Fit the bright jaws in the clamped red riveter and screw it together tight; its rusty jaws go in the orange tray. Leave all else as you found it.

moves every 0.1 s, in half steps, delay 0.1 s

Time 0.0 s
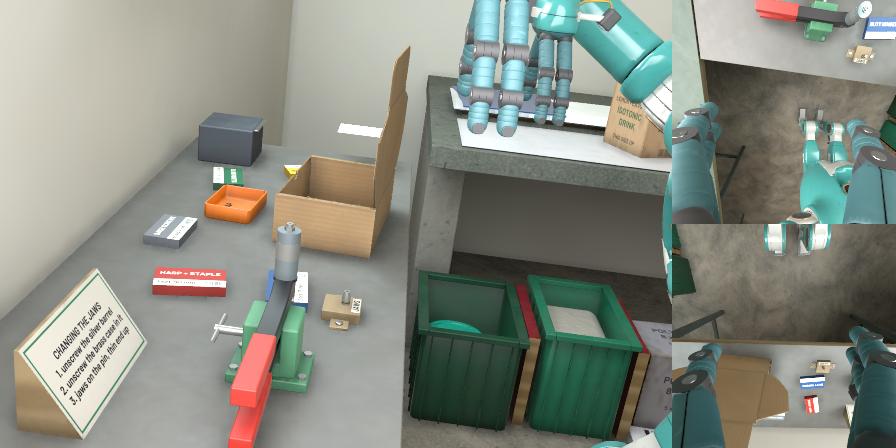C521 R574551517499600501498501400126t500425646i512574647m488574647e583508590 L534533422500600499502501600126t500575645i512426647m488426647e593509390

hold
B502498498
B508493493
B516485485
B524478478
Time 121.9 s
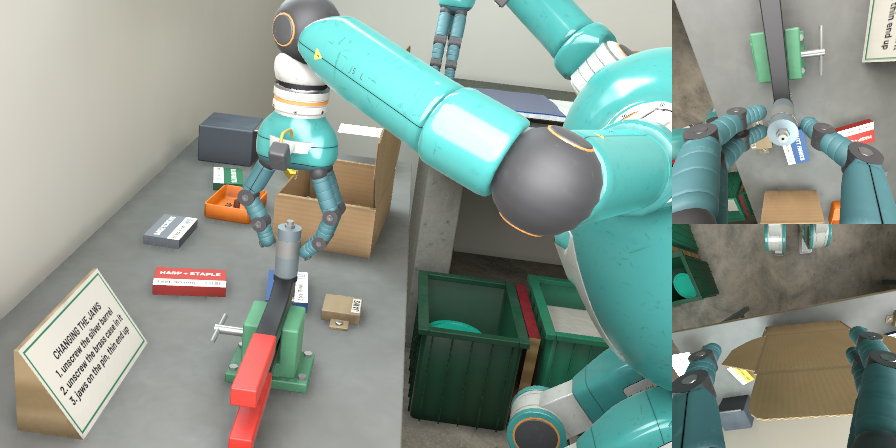C521 R550551571500600501477501403126t500425646i512574647m488574647e574508640 L496587462500600501401500517034t500526646i512475646m488475647e550548414

L501500498500388500500
L501500498501386498500
L501500498501386498500
L501500498500386500500
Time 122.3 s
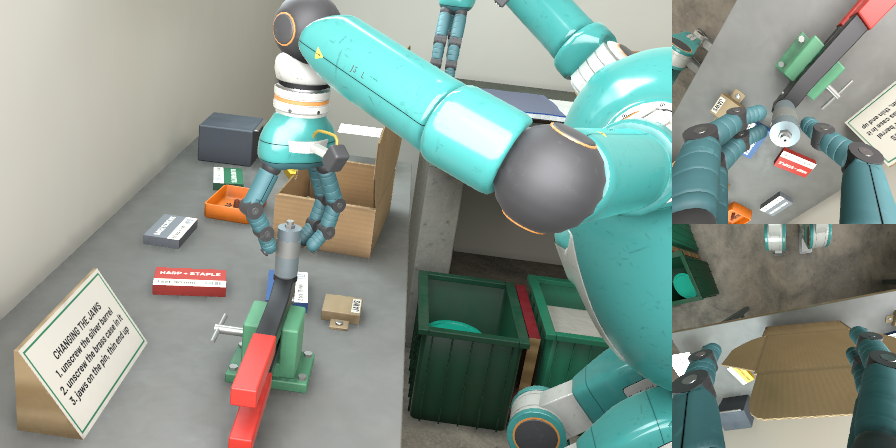C521 R550551571500600501477501403126t500425646i512574647m488574647e574508640 L496587461500600501421501438034t500526646i512475646m488475647e551547414

L501500498500386500500
L501498498500386500500e504488499
L501498498500386500500
L502498501500386500500
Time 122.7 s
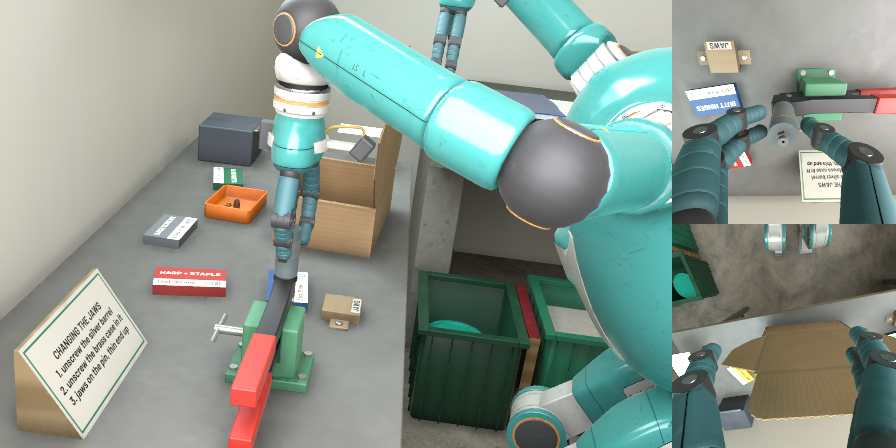C521 R550551571500600501477501403126t500425646i512574647m488574647e574508640 L496586461500600500493500400034t500526646i512475646m488475647e551546414

L502500501502386501500
L502500501502388501500
L502500501500388500500
L499500502501386498500
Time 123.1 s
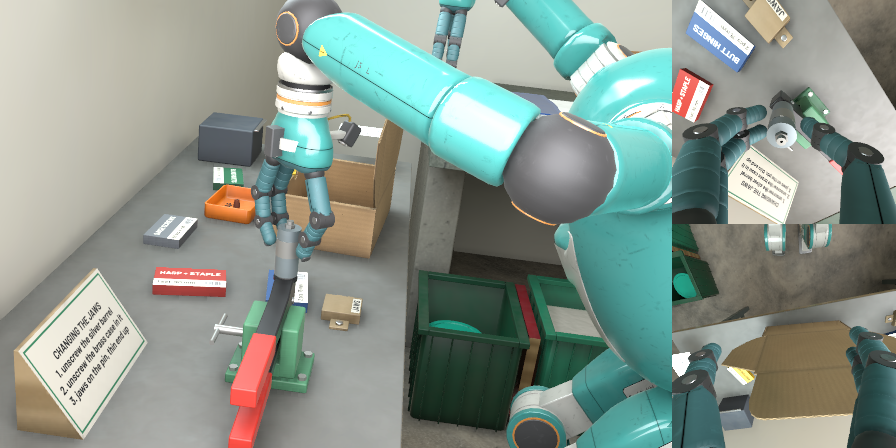C521 R550551571499600501477501403126t500425646i512574647m488574647e574508640 L496586461500600501569501428034t500526646i512475646m488475647e552545414

L499500502500386500500
L500500500500386500500
L502500501502386501500e504488499
L499498502502386501500
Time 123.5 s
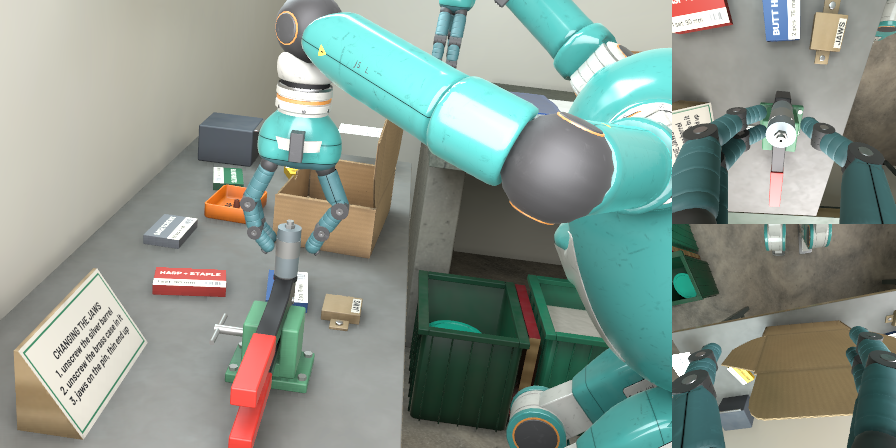C521 R550551571500600501477501403126t500425646i512574647m488574647e574508640 L496586461500600500600500503034t500526646i512475646m488475647e552545414

L499498502500386500500
L497500501500386500500
L498500499500386500500
L498500499500386500500
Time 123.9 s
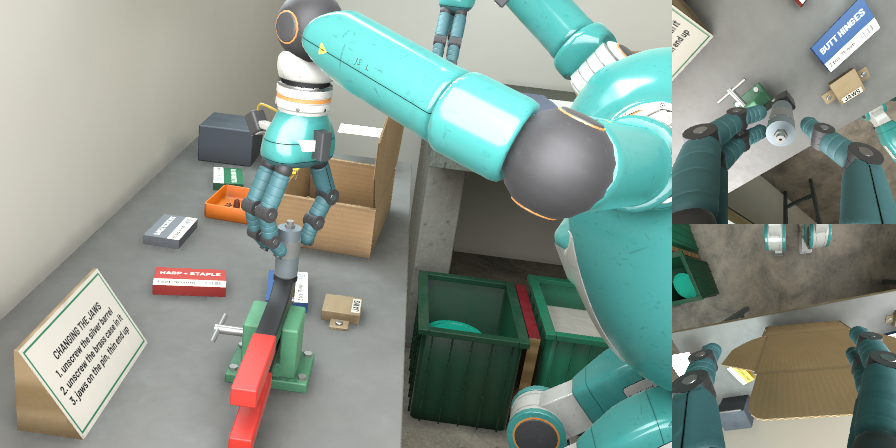C521 R550551571500600501477501403126t500425646i512574647m488574647e574508640 L496586461500600500565500576034t500526646i512475646m488475647e552544414

L499500502500386500500t500496500i500503501m500505500
L497500501500386500500t500495500i500504501m500506500
L498500499500394500500t500495500i500504500
L498500499500434500500t500495500i500506500m500506500
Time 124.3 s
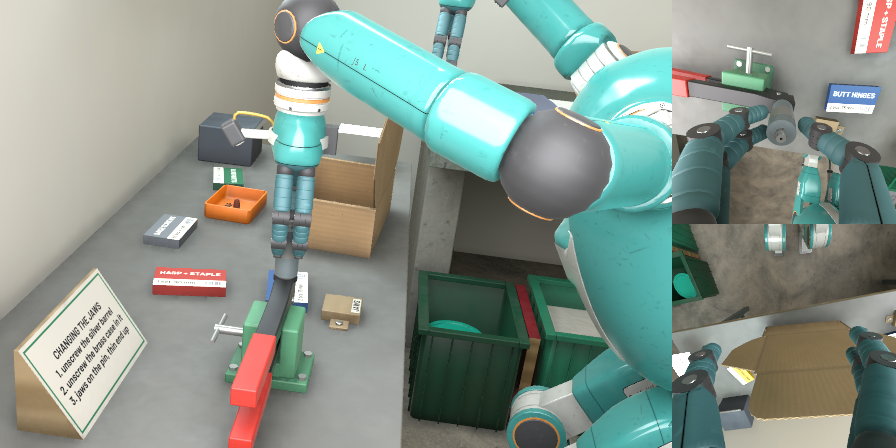C521 R550551571500600501477501403126t500425646i512574647m488574647e574508640 L496586461500600500487500599027t500522646i512477647m488479647e551544414

Lt500495500i500506500m500506500
Lt500495500m500506500
L500500500500510500500t500500499i500506500m500501500
L502500501500548500500t500493497i500505498m500507497e504490499
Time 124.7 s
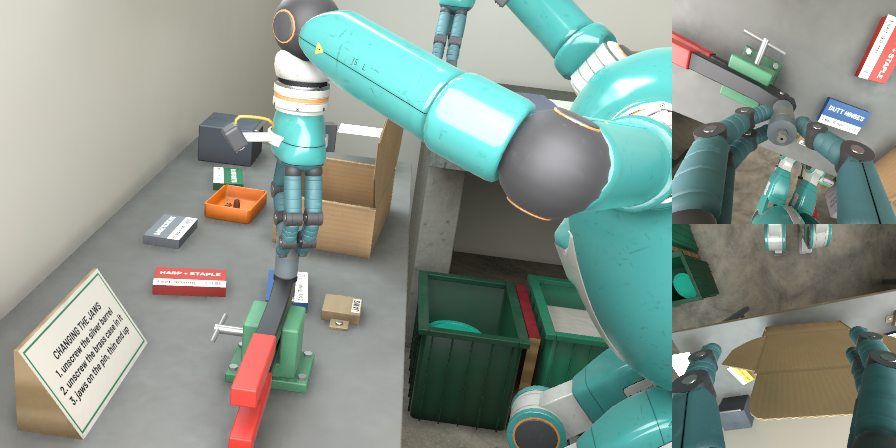C521 R550551571499600501477501403126t500425646i512574647m488574647e574508640 L495586461500600500469500595020t500519646i512481647m488483648e551544414

L502500501500590500500t500485494i500511496m500512495
L502500501500610500500t500479491i500515493m500516493
L500500500500612500500m500515494
L500500500500612500500i500515494m500515494
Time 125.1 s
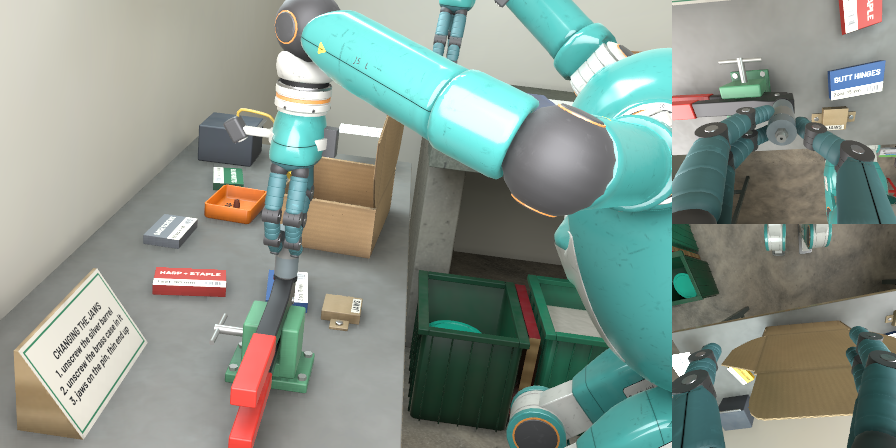C521 R550551571499600501477501403126t500425646i512574647m488574647e574508640 L496586461500600500532500595017t500517645i512483647m488484647e552543414

L500500500500614500500
L500500500500614500500
L500500500500614500500
L500500500500614500500
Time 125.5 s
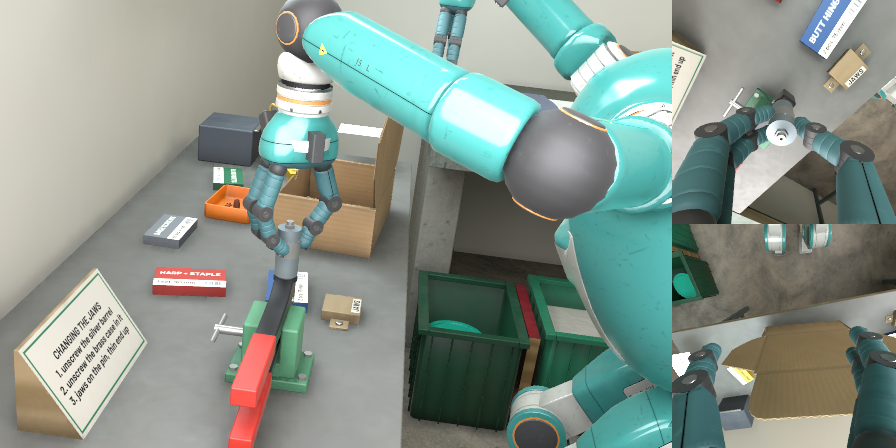C521 R550551571499600501477501403126t500425646i512574647m488574647e574508640 L496586461500600500592500540016t500517645i512483646m488484646e552544414

L500500500500614500500
L500500500500614500500
L500500500500614500500
L500500500498614499500e497502501
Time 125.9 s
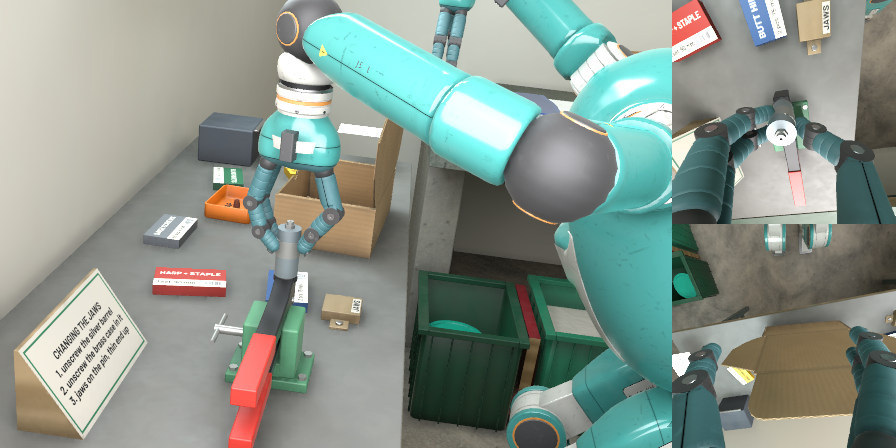C521 R550551571500600501477501403126t500425646i512574647m488574647e574508640 L496586461499600500591501459016t500517645i512483646m488484646e552545414

L500500500498614499500
L499500502499614497500
L499500502501614498500
L500500500500614500500
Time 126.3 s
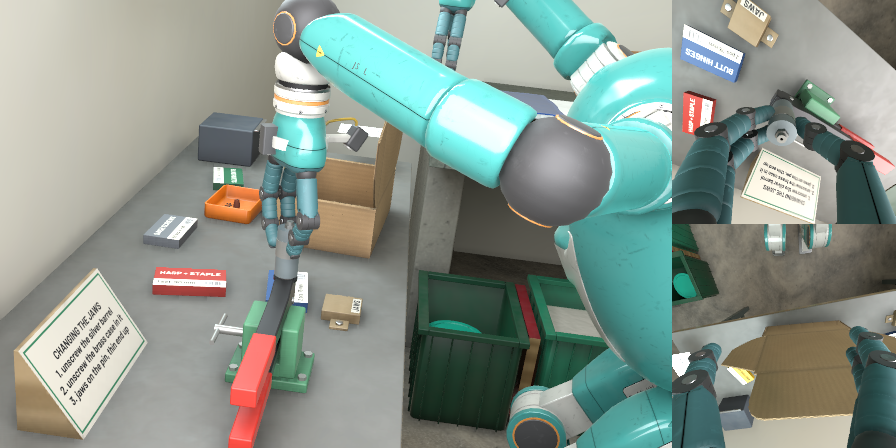C521 R550551571500600501477501403126t500425646i512574647m488574647e574508640 L495586460500600500531500405016t500517645i512483646m488484646e552546414

L500500500500614500500e497502501
L499500502498614499500
L499502502498614499500
L502502501498614499500
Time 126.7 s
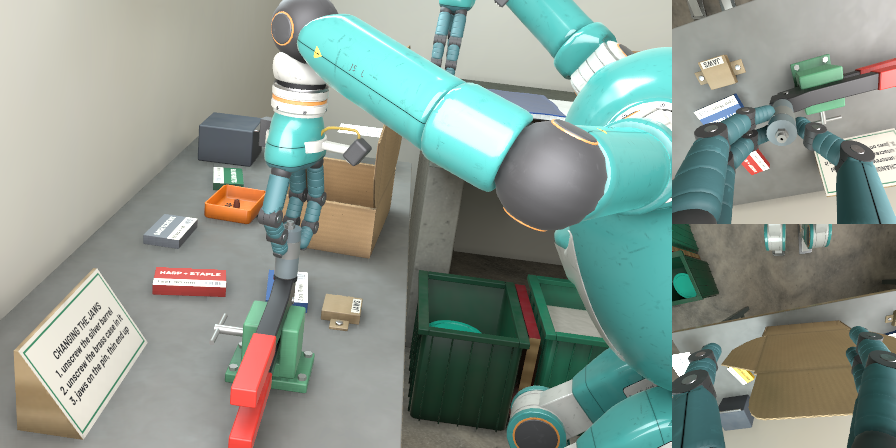C521 R550551571500600501477501403126t500425646i512574647m488574647e574508640 L495586461500600500450500413016t500517645i512483646m488484646e551547414

L502500501498614499500e500502500
L502502501498614499500
L502502501500606500500t500486494i500511496m500511496
L500502500500568500500t500495499i500504499m500504499
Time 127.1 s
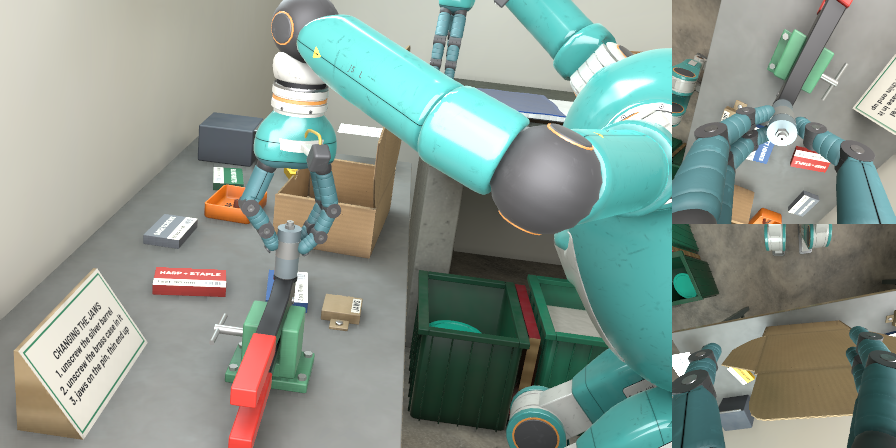C521 R550551571500600501477501403126t500425646i512574647m488574647e574508640 L495587461500600500402500478016t500517645i512483646m488485646e550548415

L500502500498526499500t500501500i500499500m500499500
Lt500502500i500498500m500498500
L501502498500500500500t500503500i500497500m500497500
Lt500504500i500496500m500496500
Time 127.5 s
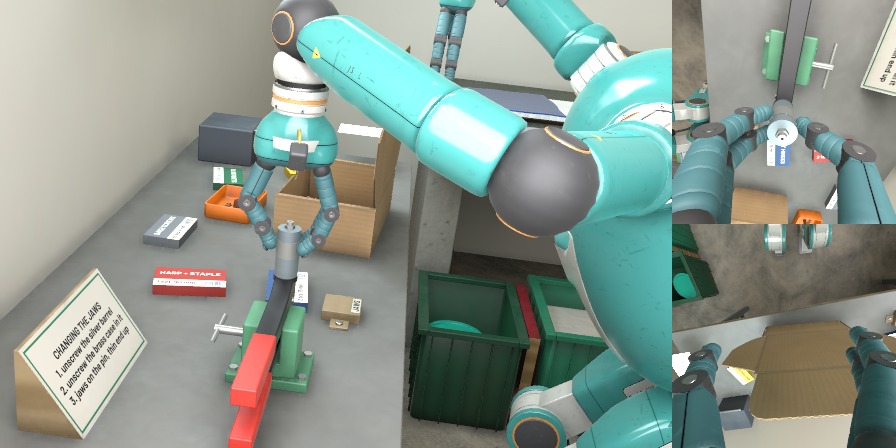C521 R550551571499600501477501403126t500425646i512574647m488574647e574508640 L495587461500600499400500499021t500520645i512481647m488483647e550549415

Lt500506500i500495500m500493500
Lt500504500m500493500
Li500498500m500496500
L500500500500488500500m500499500
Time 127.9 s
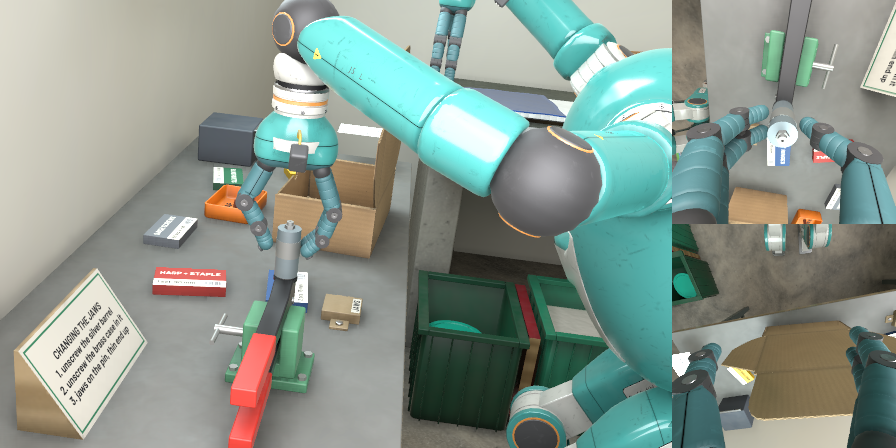C521 R550551571500600501477501403126t500425646i512574647m488574647e574508640 L495587461500600500400500499032t500525645i512476647m488476647e550548414

L500500500500448500500
L501500498500410500500
L501500498502394501500e505492497
L501498498502390501500
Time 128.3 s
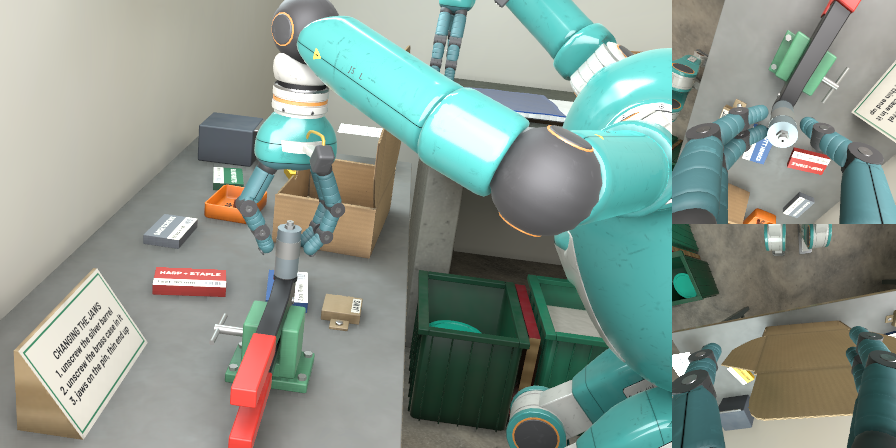C521 R550551571500600501477501403126t500425646i512574647m488574647e574508640 L495587461500600500410500456032t500525645i512476647m488476647e550548414

L501500498500390500500
L500500500500392500500
L502500501500392500500e504488499
L502500501502390501500
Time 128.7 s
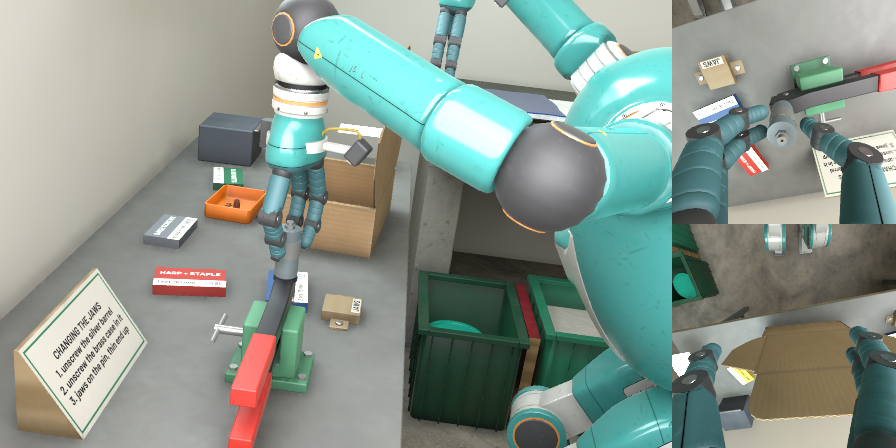C521 R550551571500600501477501403126t500425646i512574647m488574647e574508640 L495587461500600500470500405032t500525645i512476647m488476647e551547414

L503498499502390501500
L502500501500390500500
L502500501500390500500
L501500503500392500500
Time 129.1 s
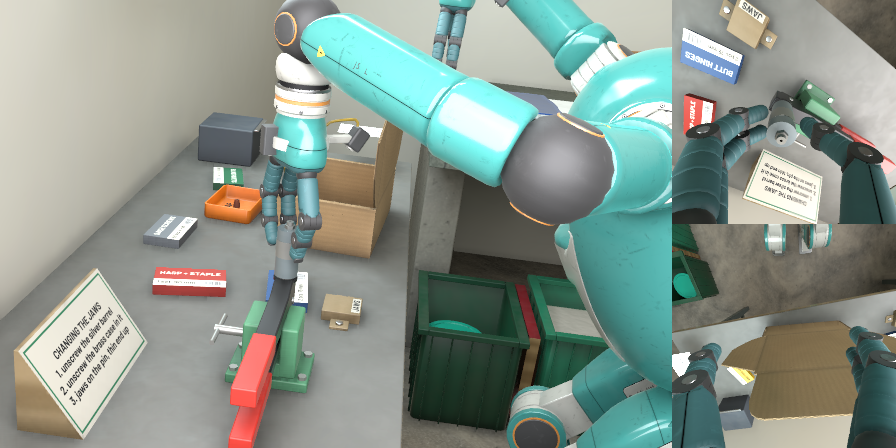C521 R550551571500600501477501403126t500425646i512574647m488574647e574508640 L496587461500600500548500412032t500525645i512476647m488476647e552545414

L502500501502392501500
L500500500502392501500
L500498500500390500500
L499498502500390500500
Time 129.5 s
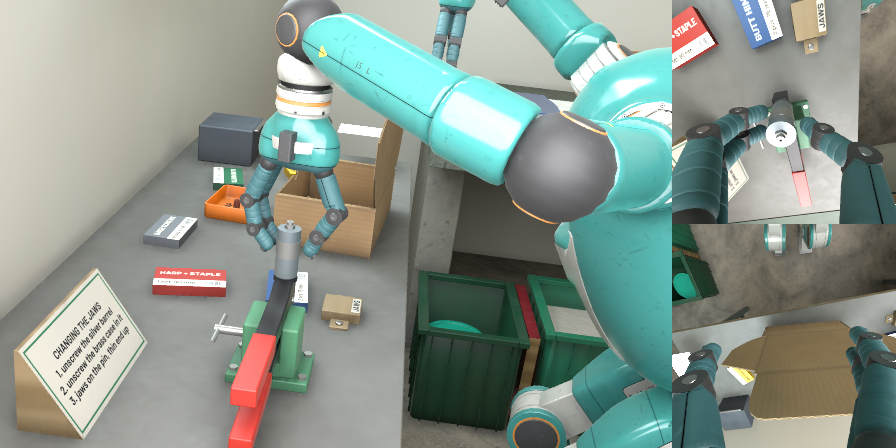C521 R550551571499600501477501403126t500425646i512574647m488574647e574508640 L496587461500600501596500473032t500525645i512476647m488476647e552545414

L499500502500390500500
L499500502500390500500
L499500502502390501500e502492501
L499500502502392501500t500495500i500505500m500505500
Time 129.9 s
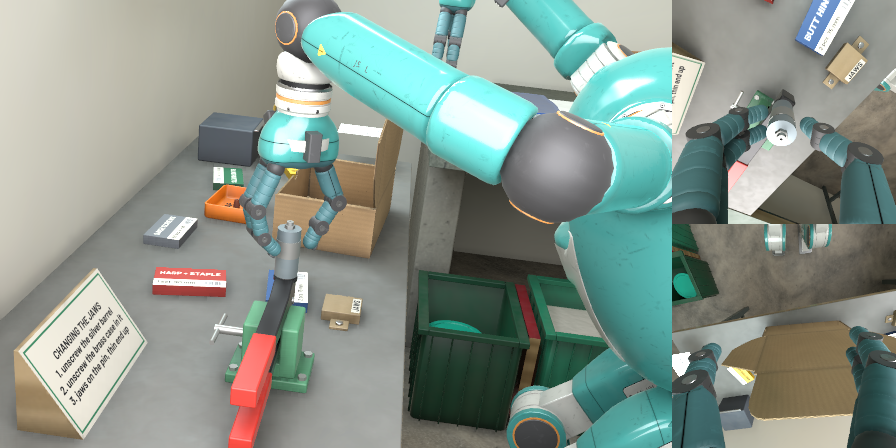C521 R550551571500600501477501403126t500425646i512574647m488574647e574508640 L496586461500600500586500551032t500525645i512476647m488476647e552545414

L499500502500392500500
L499500502500404500500t500495500i500505500m500505500
L498500499500444500500t500495500i500505500m500505500
Lt500495500i500500499m500505500
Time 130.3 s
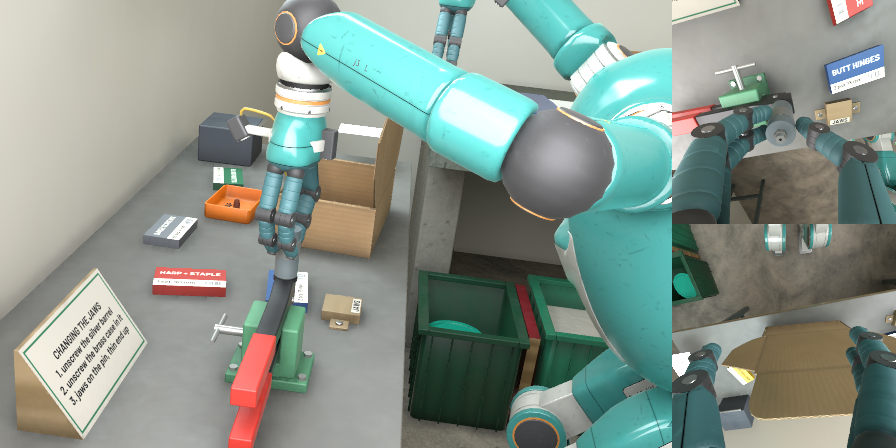C521 R550551571500600501477501403126t500425646i512574647m488574647e574508640 L496586462500600500531500595023t500520645i512480647m488480647e552544414

L500500500500500500500t500495500i500499500m500505500
L502500501500516500500t500495499i500504499m500504499
L502500501500558500500t500489495i500511497m500509496
L501500498500596500500t500487494i500513496m500511495
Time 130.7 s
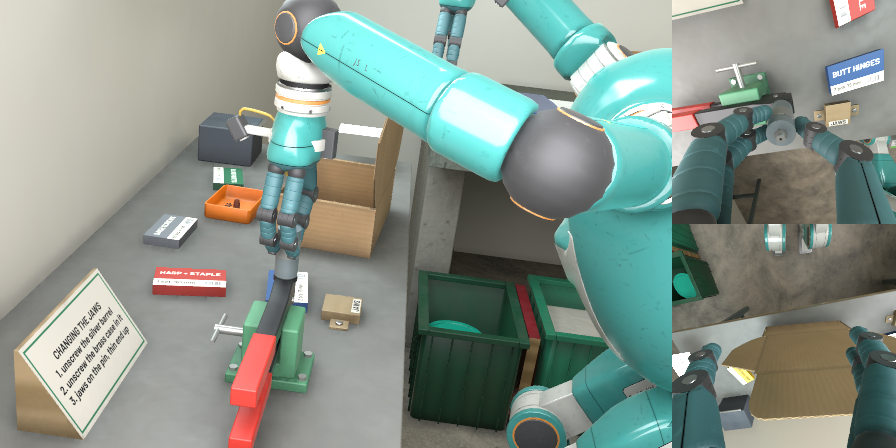C521 R550551571499600501477501403126t500425646i512574647m488574647e574508640 L496586462500600500538500593019t500518646i512481647m488482647e552544414

L501500498500610500500t500486494i500513496m500512495
L503500499500612500500e502492501
L501500498500614500500t500486494
L501500498500614500500t500485494
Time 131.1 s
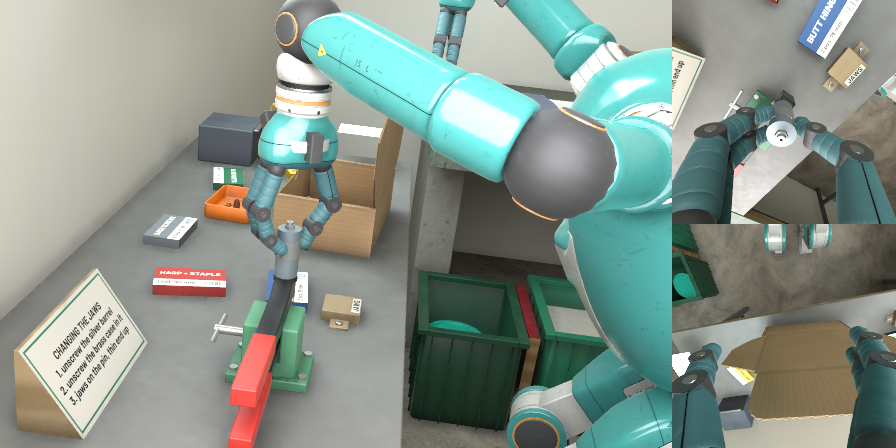C521 R550551571500600501477501403126t500425646i512574647m488574647e574508640 L496587461500600500593500537017t500517645i512483646m488483646e552544414

L501500498500614500500m500512496
L501500498500614500500i500512496
L501500498498614499500t500484494
L498500499498614499500i500513496m500513496
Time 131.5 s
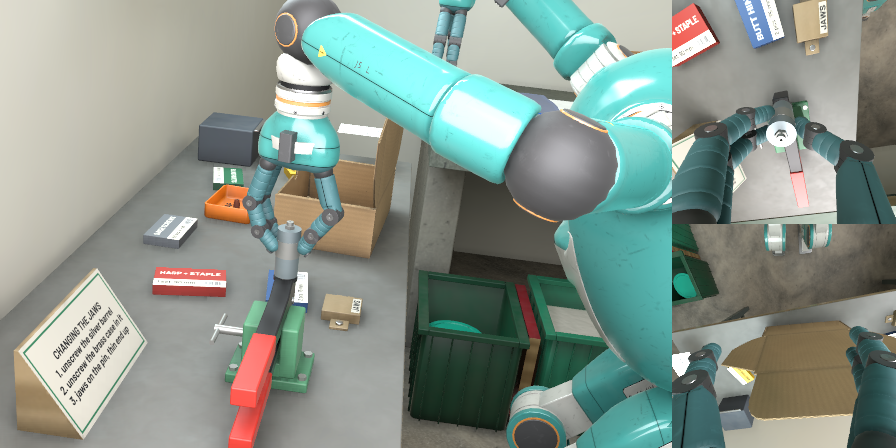C521 R550551571500600501477501403126t500425646i512574647m488574647e574508640 L496587461500600501590500456017t500517645i512483646m488483646e552544414

L498500499500614500500t500484493
L498500499500614500500t500483493
L498500499500614500500m500513495
L498500499500614500500t500482492i500514495m500514495
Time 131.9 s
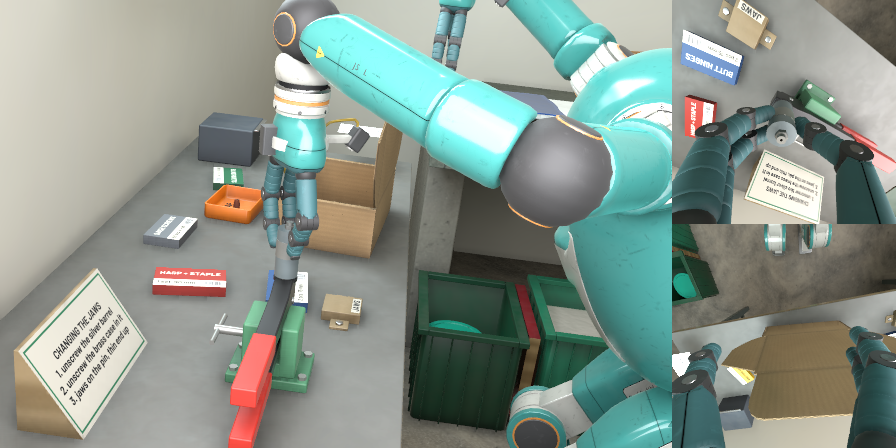C521 R550551571499600501477501403126t500425646i512574647m488574647e574508640 L496587460500600500528500404017t500517645i512483647m488483647e552546414

L497500501500614500500e497502501
L499500502498612499500
L499500502498614499500t500481492
L499500502500614500500t500480491i500515494m500515494
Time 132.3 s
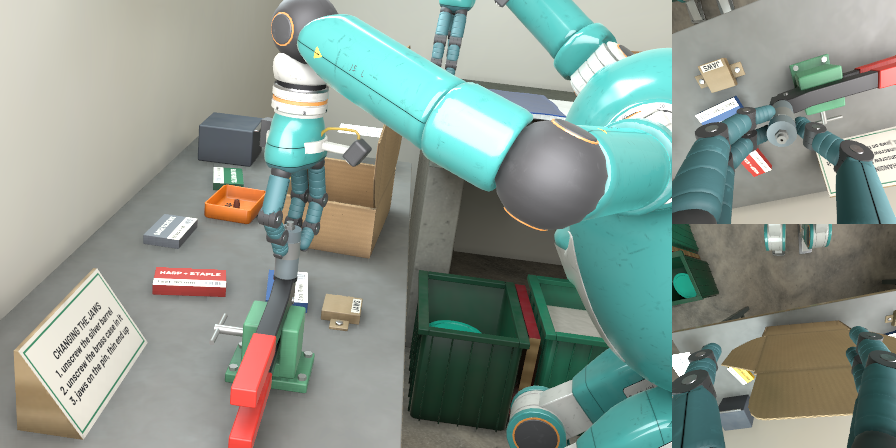C521 R550551571499600501477501403126t500425646i512574647m488574647e574508640 L495587461501600500448500415017t500517645i512483646m488483647e551547414

L499500502500614500500
L499500502500614500500
L499500502500614500500e500500500
L501500503500614500500
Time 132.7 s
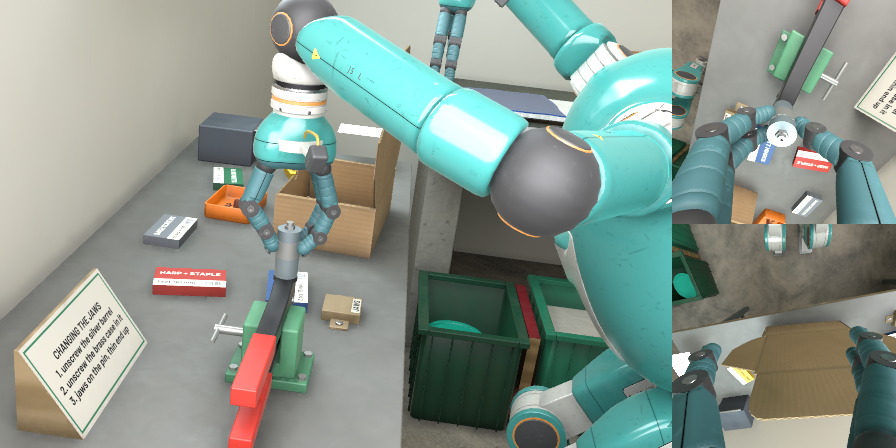C521 R550551571500600501477501403126t500425646i512574647m488574647e574508640 L495587461501600500402500482016t500517645i512483646m488484647e550548415

L501500503500614500500
L501500503500600500500t500487495i500510497m500510497
L501500503500560500500t500497499i500502499m500502499
Lt500501500i500499500m500499500
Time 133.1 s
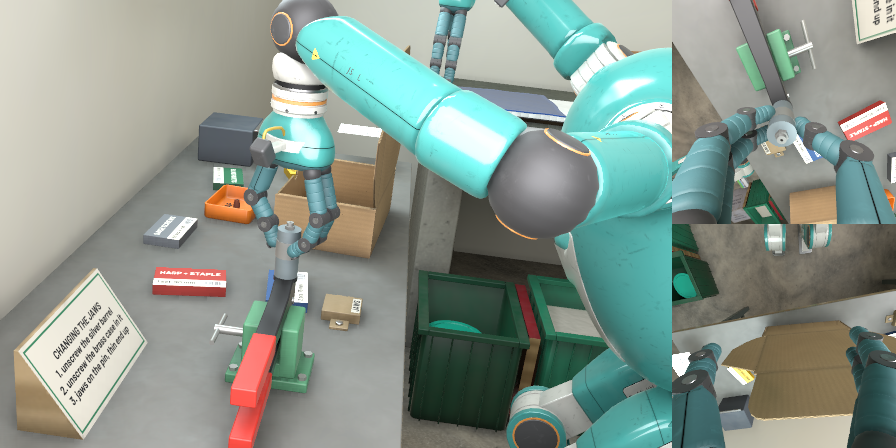C521 R550551571500600501477501403126t500425646i512574647m488574647e574508640 L495587461500600500415500553017t500517645i512483647m488483647e550549415

L502500501500504500500t500502500i500498500m500498500
Lt500503500i500497500m500497500
L500500500t500505500i500495500m500494500
Lt500506500i500494500
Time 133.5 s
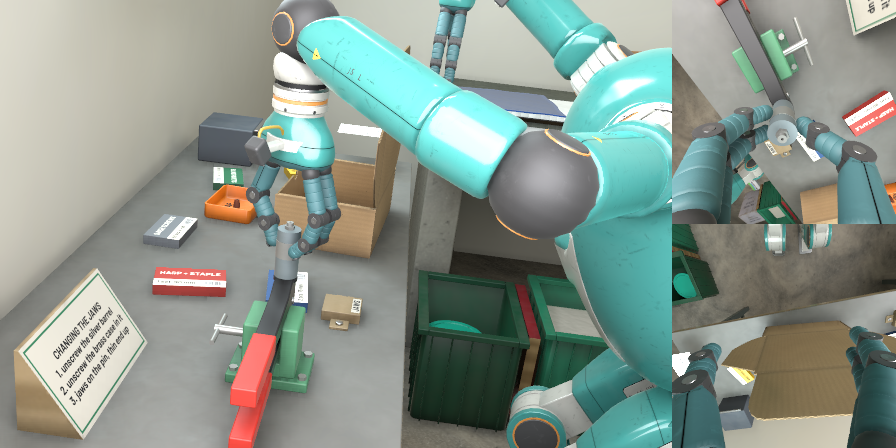C521 R550551571500600501477501403126t500425646i512574647m488574647e574508640 L495587461500600500418500557023t500521646i512480647m488481647e550549415

Lt500504500i500496500
hold
L500500500500480500500
L500500500500440500500
